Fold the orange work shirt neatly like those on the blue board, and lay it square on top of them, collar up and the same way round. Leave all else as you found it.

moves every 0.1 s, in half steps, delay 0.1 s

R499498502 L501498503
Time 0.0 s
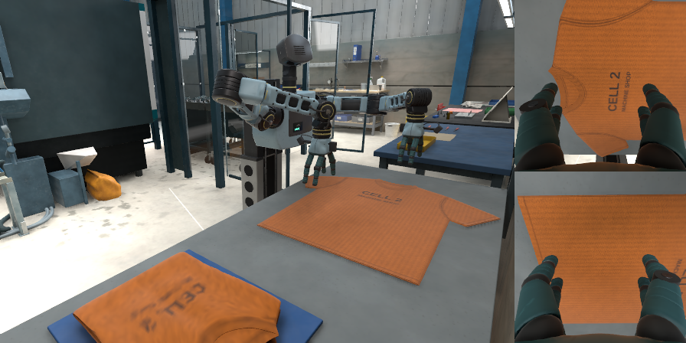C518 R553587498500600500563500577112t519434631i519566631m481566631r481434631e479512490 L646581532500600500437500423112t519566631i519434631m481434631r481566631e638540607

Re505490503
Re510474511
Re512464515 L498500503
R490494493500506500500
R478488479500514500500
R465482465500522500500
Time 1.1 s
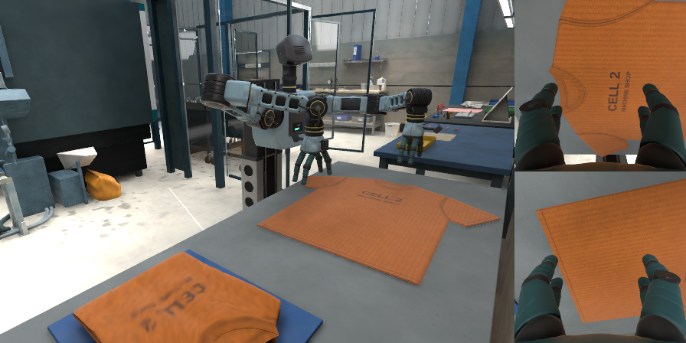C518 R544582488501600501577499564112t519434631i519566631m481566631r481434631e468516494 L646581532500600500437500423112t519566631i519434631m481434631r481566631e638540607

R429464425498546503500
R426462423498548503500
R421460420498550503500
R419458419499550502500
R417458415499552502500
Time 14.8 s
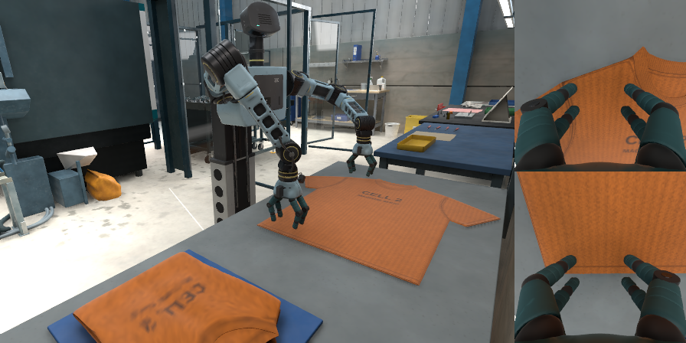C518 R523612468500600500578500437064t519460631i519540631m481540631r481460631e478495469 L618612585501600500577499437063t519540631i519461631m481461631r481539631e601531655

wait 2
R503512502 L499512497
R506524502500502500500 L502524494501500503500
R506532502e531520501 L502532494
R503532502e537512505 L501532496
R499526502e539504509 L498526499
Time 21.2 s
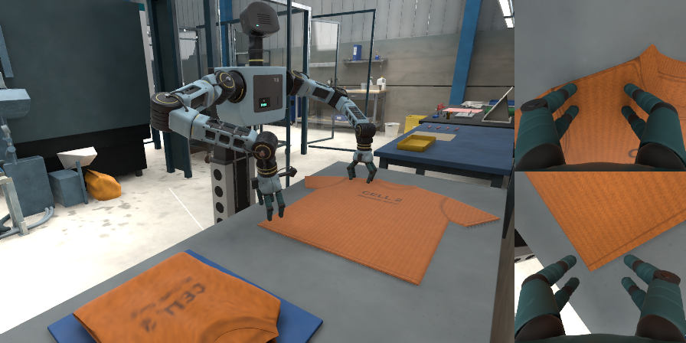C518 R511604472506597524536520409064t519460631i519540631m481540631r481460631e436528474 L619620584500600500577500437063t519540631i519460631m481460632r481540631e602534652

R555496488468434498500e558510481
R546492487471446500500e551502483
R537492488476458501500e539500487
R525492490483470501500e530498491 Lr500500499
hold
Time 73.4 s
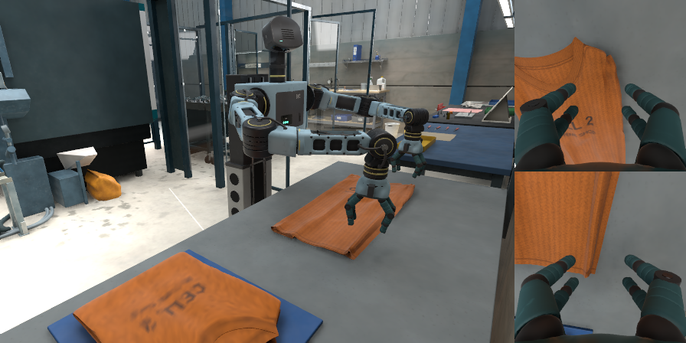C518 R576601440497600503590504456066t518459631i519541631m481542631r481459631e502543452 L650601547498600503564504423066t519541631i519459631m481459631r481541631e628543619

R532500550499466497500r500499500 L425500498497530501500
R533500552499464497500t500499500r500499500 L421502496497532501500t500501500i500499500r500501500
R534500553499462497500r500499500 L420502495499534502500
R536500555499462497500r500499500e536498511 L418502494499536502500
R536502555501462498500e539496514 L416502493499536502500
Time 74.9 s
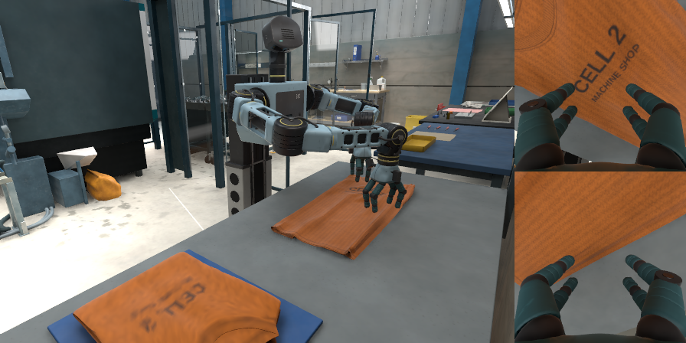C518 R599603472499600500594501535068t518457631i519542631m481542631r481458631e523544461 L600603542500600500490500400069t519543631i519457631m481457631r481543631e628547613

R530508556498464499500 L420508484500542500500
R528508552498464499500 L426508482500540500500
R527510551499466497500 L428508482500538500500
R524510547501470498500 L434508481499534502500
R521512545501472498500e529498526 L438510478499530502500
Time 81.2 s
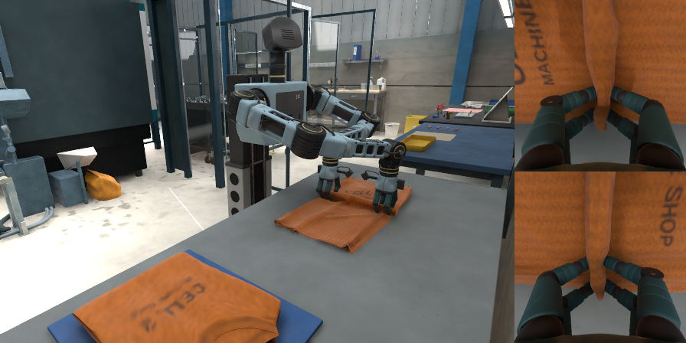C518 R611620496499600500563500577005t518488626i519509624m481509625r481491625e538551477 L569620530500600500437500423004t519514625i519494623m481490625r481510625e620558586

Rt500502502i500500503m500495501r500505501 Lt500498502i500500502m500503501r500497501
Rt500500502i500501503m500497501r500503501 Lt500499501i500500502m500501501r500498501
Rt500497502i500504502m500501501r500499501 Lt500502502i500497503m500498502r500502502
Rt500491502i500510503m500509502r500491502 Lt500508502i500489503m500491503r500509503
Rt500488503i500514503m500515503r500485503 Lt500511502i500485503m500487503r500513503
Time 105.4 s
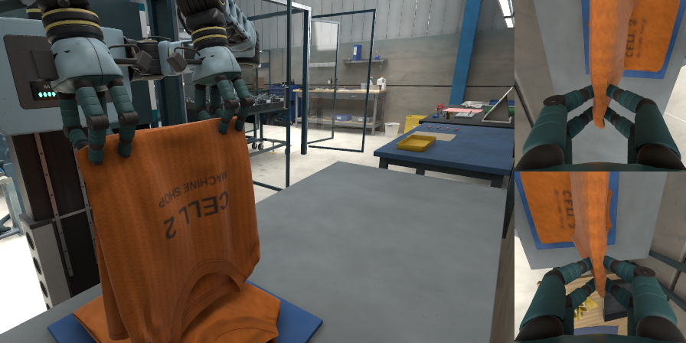C518 R454525345516598487576479438002t517489629i519507628m481509629r481492629e375493328 L488525386516598487425521562002t519510628i519492627m481490628r481509628e491487468

R541498462492500490500 L540500464494500491500
R542498461492500490500 L544500462492500490500
R545498460492502490500 L547498461492500490500i500533476
R548498460492502490500 L548498460492500490500
R549498458492500490500 L548498460492500490500
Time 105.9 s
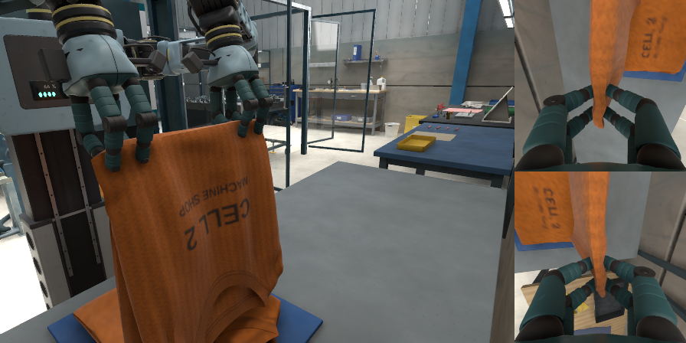C518 R462525338521596483575473439002t517489629i519507628m481509629r481492629e379492329 L496525379521596483426527561002t519510628i519492627m481490629r481509628e490487463

R549498458490500489500 L549498458490500489500
R549498458490500489500 L551500459490502489500
R552500457492500487500 L552500457490502489500
R553502456492500487500e530494517 L553502458490500489500
R555506457492500487500 L555504457489500488500
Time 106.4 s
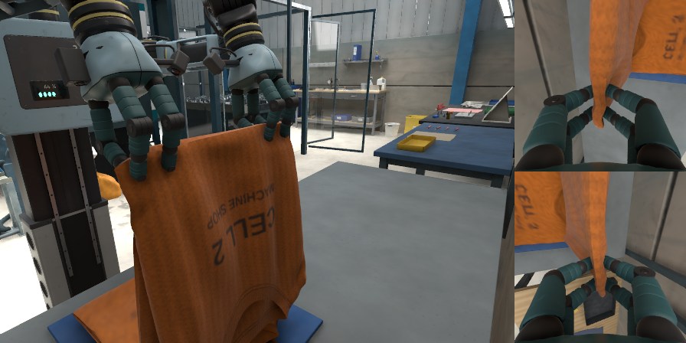C518 R473525328527594478572465441002t517489629i519507628m481509629r481492628e384492332 L508525369527594478428535560002t519510628i519492628m481490629r481509628e488487457

R552508457489500488500 L552508457489500488500
R550512461489500488500 L550512461490500486500
R544512466490500489500m500464472 L542514465490500489500
R539514470492500490500 L537516469492500490500i500533475
R531520475494500491500 L531520475494500491500
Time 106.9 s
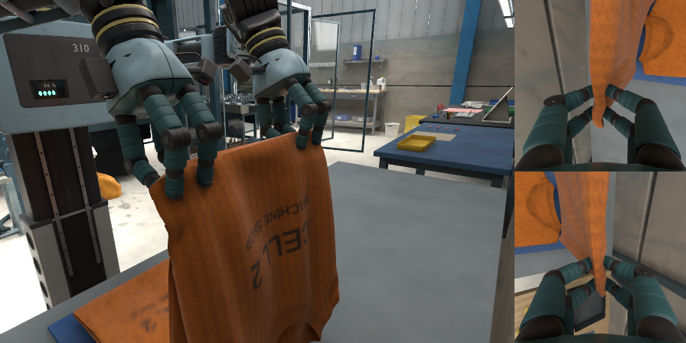C518 R484527319533590472570457443002t517489629i519507628m481509629r481493628e390491336 L519527360534590473430544557002t519510628i519492628m481489629r481509628e485487451

R525526480495500492500 L525524480495502492500
R517532485495500492500 L520530484494502494500
R515534488 L515534488496502495500
R511536490496500495500 L513536492496500495500
R509534494 L509534494
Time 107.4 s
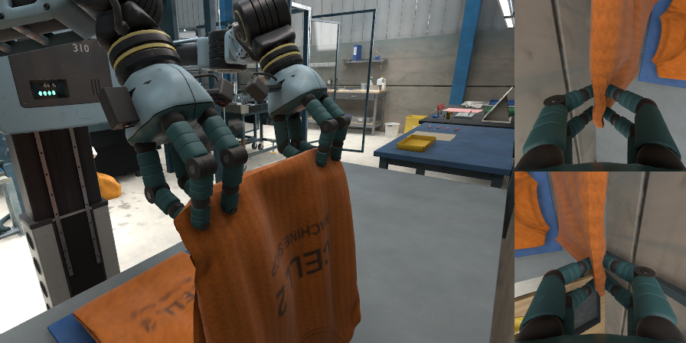C518 R490533314537588470568452444001t517489629i519507628m481509629r481493628e393494339 L524532356537588469432548556002t519510628i519492628m481489629r481509628e483490447

R504524498 L504524498
hold
hold
hold
hold
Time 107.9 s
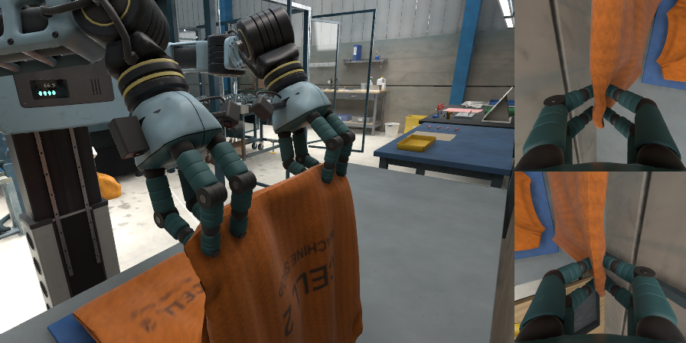C518 R492538313538587469567450445001t517489629i519507628m481509629r481493628e394496340 L526537354539587469433550555002t519510628i519492628m481489629r481509628e482492446

hold
hold
hold
R495496504 L495498504
hold
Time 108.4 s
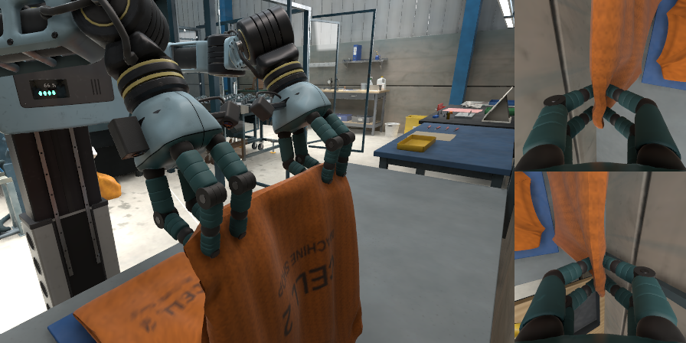C518 R492538313538587469567450445001t517489629i519507628m481509629r481493628e394496340 L526537354539587469433550555002t519510628i519492628m481489629r481509628e482492446

hold
hold
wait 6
R490500508 L492500509
R484502513 L484502513
R476504518 L477504521
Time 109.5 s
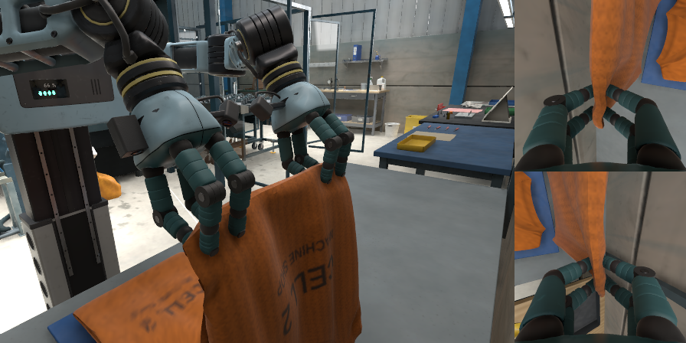C518 R491537313539587469567450445001t517489629i519507628m481509629r481493628e394496340 L526537355539587469433550555002t519510628i519492628m481489629r481509628e483492446

R471504522 L473504523
R467506524e475502479 L468506527
R465508527 L467506529
R463508528 L463508531
R460508531 L462508533
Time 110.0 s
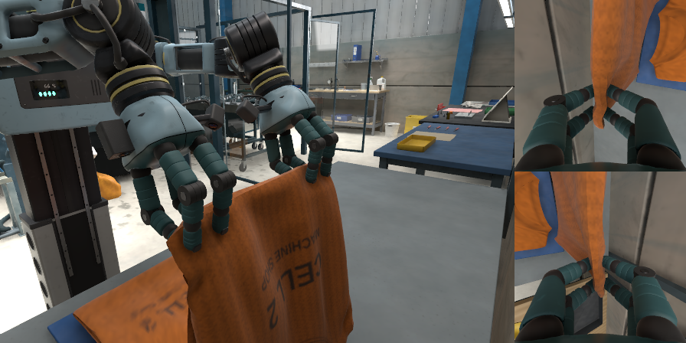C518 R486539317539587468567450445001t517489629i519507628m481509629r481493628e388497335 L521539359539586468433550555002t519510628i519492628m481489629r481509628e486493452

R458510535 L458510535
R455510535 L457510536
R454512537 L454512537
R453512536500500500500 L454512537
R454514537 L454512537
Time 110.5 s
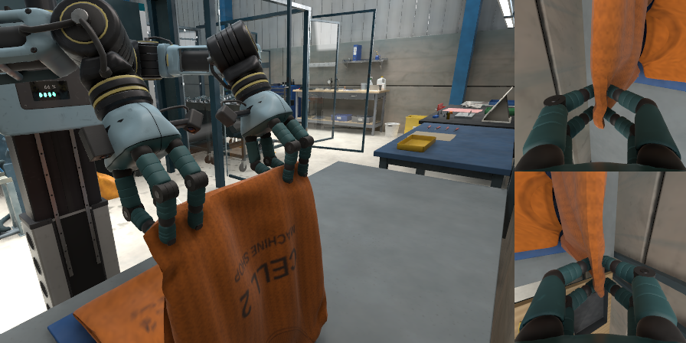C518 R478541324539587468567450445001t517489629i519507628m481509629r481493628e381499331 L513541366539586468433550555002t519510628i519492628m481489629r481509628e489494460

R454514537 L454514537
R455518535 L455518535
R458520535 L458520535
R459524533 L459524533
R460526531 L460526531
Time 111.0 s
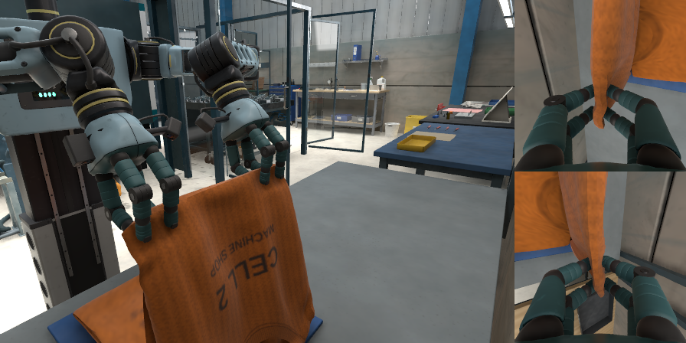C518 R471544330539586468567450445001t517489629i519507628m481509629r481493628e374502328 L505544372539586468433550555002t519510628i519492628m481489629r481509628e491495466

R463528531 L463528531
R465528527e482508495 L465528527
R468530527 L468530527
R470530524 L472530525
R474530521 L473530523
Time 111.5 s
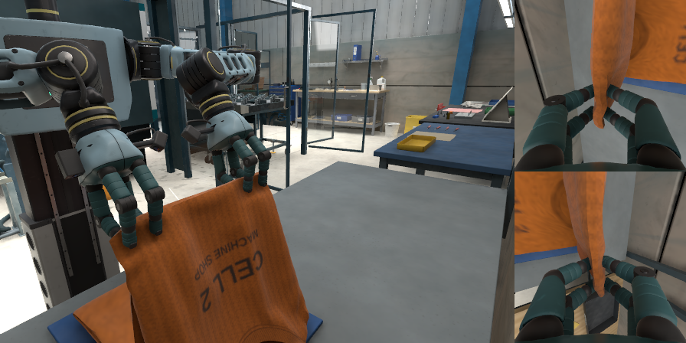C518 R463550337539586468567450445001t517489629i519507628m481509629r481493628e370504327 L497550378539587468433550555002t519510628i519492628m481489629r481509628e491498471

R475528520 L475526520
R478526519 L478526519
R480522516 L483522515
L486514510
hold
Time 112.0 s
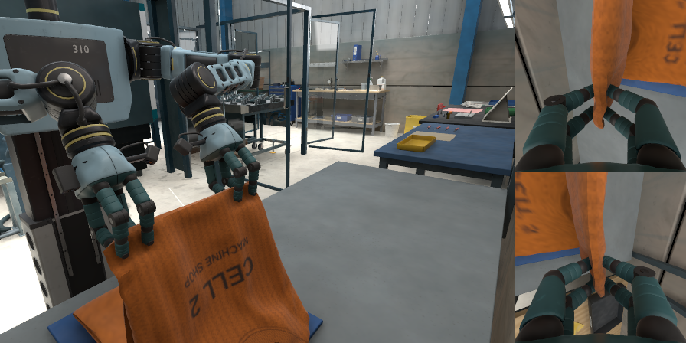C518 R458556340539586468567450445001t517489629i519507628m481509629r481493628e367507326 L493556382539587469433550555002t519510628i519492628m481489629r481509628e491500473

R496502502
hold
hold
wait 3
R493506507 L493506507
R488512511 L488514511
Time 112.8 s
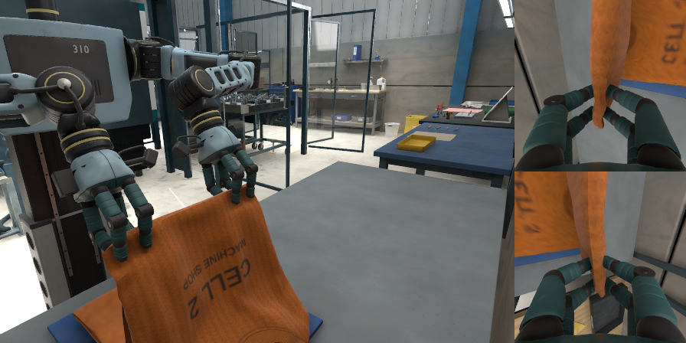C518 R458557341539587468567450445001t517489629i519507628m481509629r481493628e366507326 L492557383539587469433550555002t519510628i519492628m481489629r481509628e491500473

R480520516 L482522517
R478524519 L478524519
R474528521 L474528521
R473530523 L474530521
R470532524 L470532524
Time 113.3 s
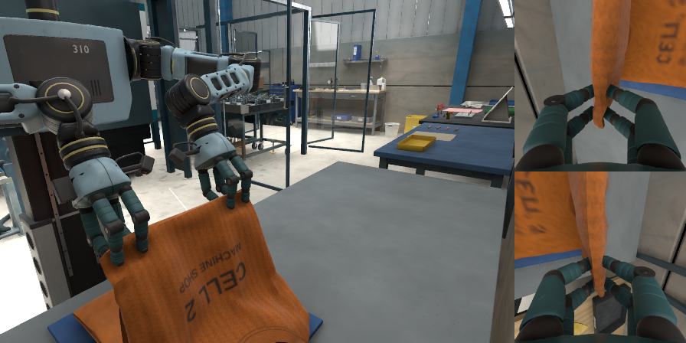C518 R454561343539587468567450445001t517489629i519507628m481509629r481493628e365509326 L489561385539587469433550555002t519510628i519492628m481489629r481509628e491502475

R469534525 L469534525
R466538526e487514501 L466538526
R465540527e487512501 L465540527
R464542529 L464542529
R463544531 L463544531
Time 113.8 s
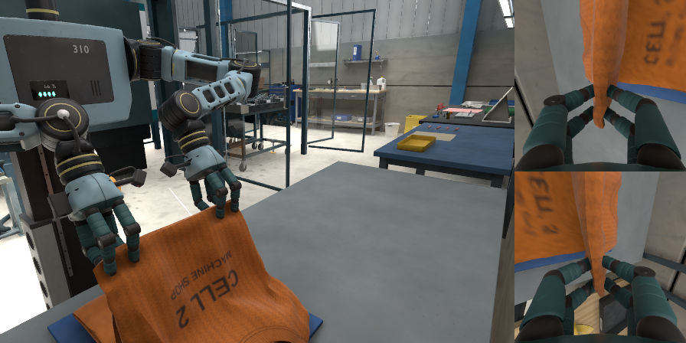C518 R449568348539586468567450445001t517489629i519507628m481509629r481493628e362512327 L483568390539587469433550555002t519510628i519492628m481489629r481509628e491506476

R460544531 L462546533
R460546531 L459546533
R459546533 L459546533
R459548533 L459546533
R459548533 L459548533
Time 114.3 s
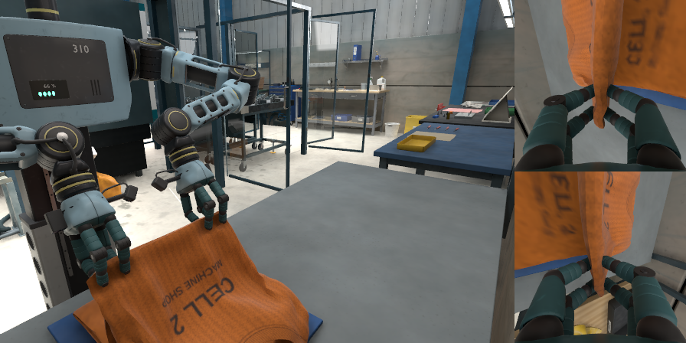C518 R441578354539587468567450445001t517489629i519507628m481509629r481493628e359516328 L475578396539587469433550555002t519510628i519492628m481489629r481509628e490511478

R459548533 L459548533
R459548533 L459548533
R459548533e492522509 L459548533
R460546531e493520507 L459546533
R460544531 L460546531
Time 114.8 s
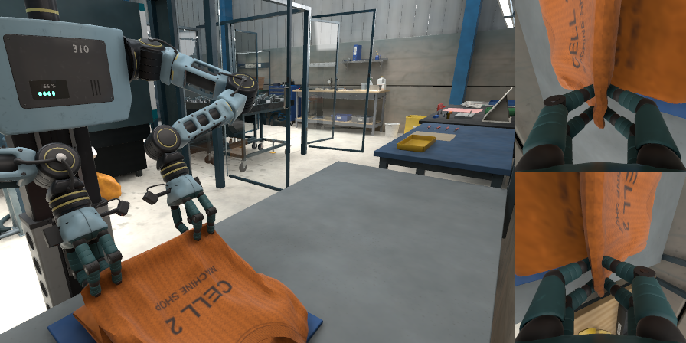C518 R433588361539586468567450445001t517489629i519507628m481509629r481493628e356522329 L468587402539587469433550555002t519510628i519492628m481489629r481509628e488516479

R463544531 L463544531
R463542531 L464544529
R464542529 L464542529e495508485
R467538529 L465540527e502488463
R468536527 L466534526e506474447
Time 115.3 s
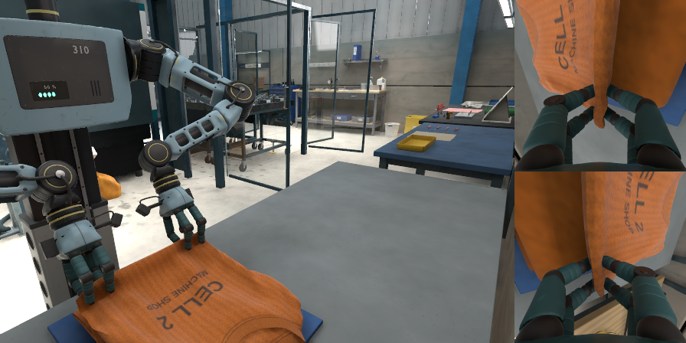C518 R426597367539587468567450445001t517489629i519507628m481509629r481493628e354526332 L460597408539587469433550555002t519510628i519492628m481489629r481509628e486522479

R469532525 L469532525e506468439
R470530524 L472528525e503470437
R471524522 L473524523e501474441
R474520521 L474520521e497478446
R475518520 L478516519e495484453
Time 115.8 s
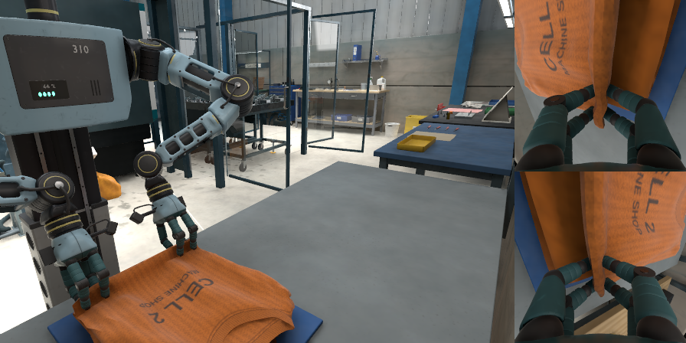C518 R420603371539586468567450445001t517489629i519507628m481509629r481493628e353530334 L454603413539586468433550555002t519510628i519492628m481489629r481509628e486517468

L484510513e495488468
R490506508 L492506509e498492482
hold
hold
hold
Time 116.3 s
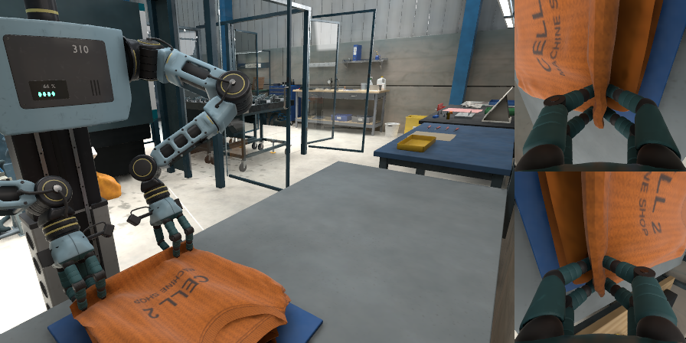C518 R417606374539586468567450445001t517489629i519507628m481509629r481493628e352532335 L452606415539586468433550555002t519510628i519492628m481489629r481509628e486515462

R494502506 L494502506e497500493
R490506508 L490506508e496500488
R489508510502500501500 L489508510502500501500e496500488
R490506508 L490506508e497500491
L493504507
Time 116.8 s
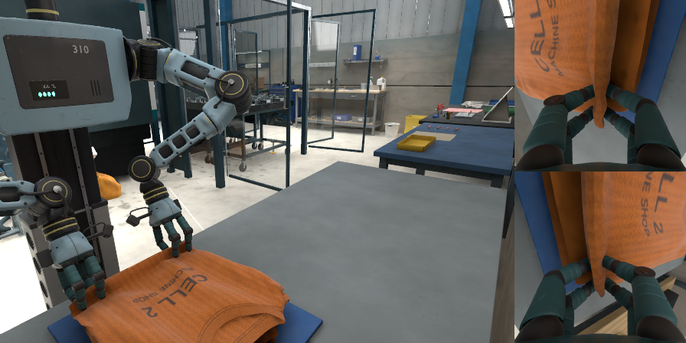C518 R416607375539587469567450445001t517489629i519507628m481509629r481493628e352532335 L451606416539587469433550555002t519510628i519492628m481489629r481509628e485514461

R495504504
hold
L496502502
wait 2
R496500502501500503500t501522488i500470478m500467476r500532477 L498502503501500503500t499479488i500530479m500534476r500468478
Rt501510496i500485492m500482490r500516491 L498500503t499491496i500515492m500519490r500483491
R496498502t501496501i500506501m500503500r500495500 L498498503t500505502i500495502m500498500r500504501
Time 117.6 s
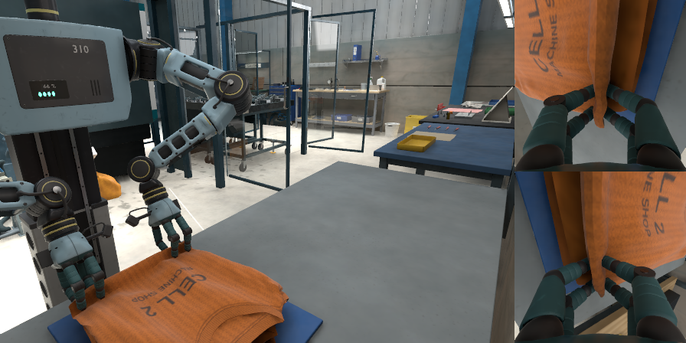C518 R416607375539587469567450445002t518489629i519507628m481509629r481493628e351532335 L450607417539587469433550555002t519510628i519492628m481489629r481509628e485514460

R496496502t501491502i500514503m500511502r500487502 L495496504t500511503i500486504m500489502r500513503
R495494504502500501500t501486502i500519503m500517502r500481503 L495494504502500501500t500514502i500482503m500485502r500517502
R497492505m500513502r500487503 L495492504t500510501i500485502r500513502
R494494506502500504500t500486501i500511501m500510501r500490501 L495494504503500502500t500513501i500490501m500491501r500510501
R494494506t500488500i500505500m500506500r500492500 L494494506t500511500i500495500m500495500r500508500
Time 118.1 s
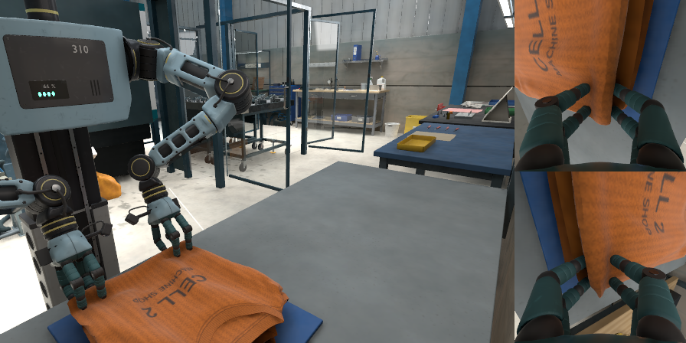C518 R415606375538588470568452444030t519478631i519523631m481522631r481478631e351532335 L449606417537588470432548555030t519523631i519477631m481477631r481523631e485514461

R493494507502500504500t500487500i500504500m500506500r500492500 L493494507502500504500t500512500i500496500m500495500r500507500
R492494509502500504500t500490500i500505500m500506500r500493500 L490494508502500504500t500512500i500495500m500494500r500505500
R489492510506500506500t500499500m500505500 L489494510506500506500t500506500i500495500m500495500r500504500
R486492510507500507500t499500500i500506500m500507500r500494500 L488492511507500507500t500501500i500493500m500493500r500505500
R485492512508500510500t500501500i500505500m500505500r500496500 L485492512508500510500t500498500m500495500
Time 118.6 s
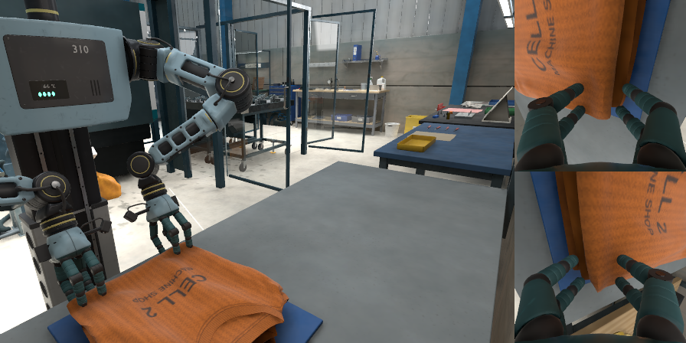C518 R414605377535589471569455443052t519463631i519531631m481531631r481468631e351532335 L448605418535589471431545557053t519538631i519469631m481469631r481532631e486513461

R484490513510500511500t500497500i500507500m500506500r500494500 L484490513510500511500t500501500i500494500m500494500r500506500
R483486515510500514500i500505500 L483488515510500514500
R483482515512500515500t500495500i500506500m500506500r500494500 L483482515512500515500t500504500i500494500m500494500r500506500
R483474515513500516500 L484474513513500516500
R485466512514500519500t500496500i500504500m500505500r500496500e506480487 L484466513514500519500t500504500i500495500m500495500r500504500
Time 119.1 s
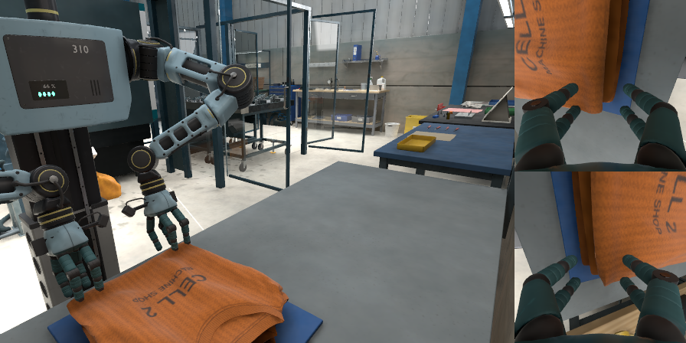C518 R411603379528593478572464441062t519461631i519539631m481538631r481461631e350530334 L445603421528593477428536559062t519539631i519462631m481462631r481539631e487510462

R488452511514500519500m500503500e508474484 L486452510514500519500m500497500
R492444509512500515500e508474484 L488442507513500516500
R494454506508500510500e506478487 L494454506
Re504488493 L496472502
hold
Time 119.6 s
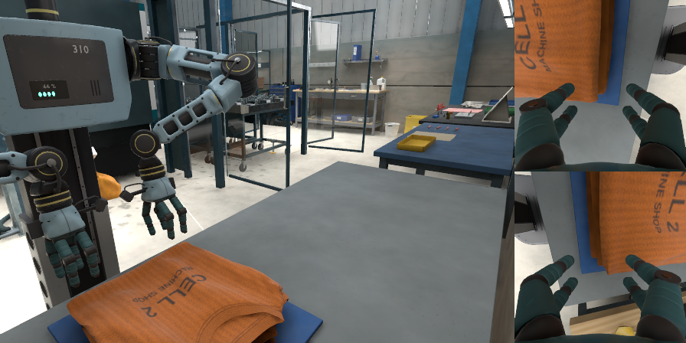C518 R408594381518597486575478438069t519457631i519542631m481543631r481458631e351526331 L442594423517598486425522562070t519543631i519457631m481457631r481542631e489502465

R499496502
hold
L499500502
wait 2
R499502502 L500502500
R500502500
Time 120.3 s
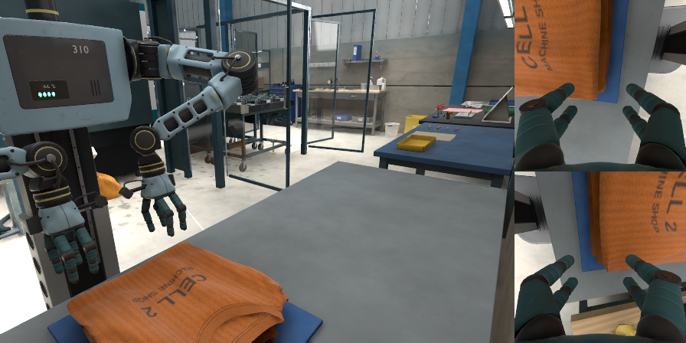C518 R408593381517598487576479438069t519457631i519542631m481543631r481458631e351525331 L442593423517598487424521562070t519543631i519457631m481457631r481542631e490502465

hold
hold
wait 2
R501492503501494503500t500499500i500502500m500501500r500498500 L502492504501500503500t500501500i500499500m500499500r500502500
R502484504499486504500t500498500i500503500m500502500r500497500 L504484505t500502500i500498500m500498500
R507476504498480506500 L506478506r500502500
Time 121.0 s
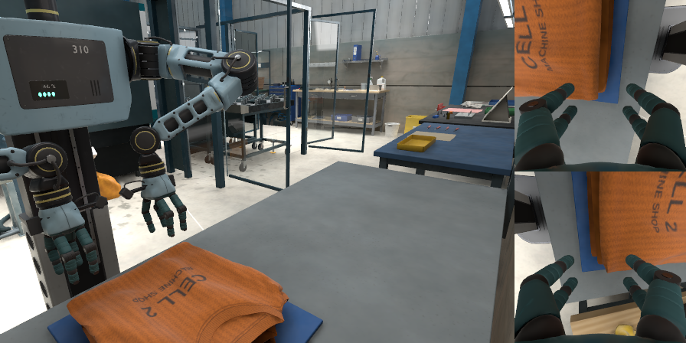C518 R408593381516598487576479439070t519457631i519543631m481543631r481457631e352525331 L443593423516598487424521562070t519543631i519457631m481457631r481543631e490501465

R509472504498476506500t500497500i500503500m500503500r500497500 L508476505503500502500t500502500i500497500m500497500r500503500
R509468504498472506500t500498500 L510472507503500502500
R509466504500470507500t500497500i500503500m500504500r500497500 L510470507502500504500t500503500i500497500m500497500r500503500
R511462505500468507500m500503500 L512468508502500504500
R514462504499466509500t500497500i500503500m500504500r500497500 L513466509504500505500t500503500i500497500m500497500r500503500
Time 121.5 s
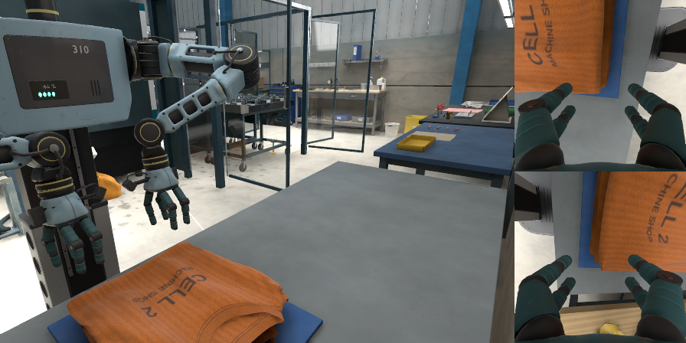C518 R410587382514598489586482452077t519453631i519546631m481546631r481454631e354522329 L444588424514598488424518563076t519546631i519454631m481454631r481546631e491497469

R516460505499464509500 L515464510
R517458504499462509500t500497500i500504500m500503500r500496500 L516464508505500503500t500503500i500497500m500496500r500504500
R517456504499462509500 L518462509505500503500r500503500
R518456505500460507500t500497500i500504500m500503500r500496500 L518462509504500505500t500503500i500496500m500496500r500504500
R520456506500460507500m500503500 L520462510
